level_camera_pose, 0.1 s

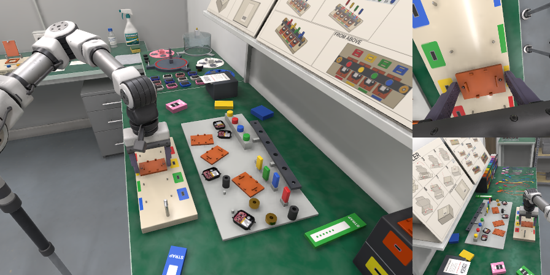R -159 474 517, 0 100 0, -96 0 -29, 79. Base. Camera 506, -1 59 80, 100 2 0
R460619379500600500404500471079 B500500500

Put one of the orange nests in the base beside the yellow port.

R460618379500600501404500471088
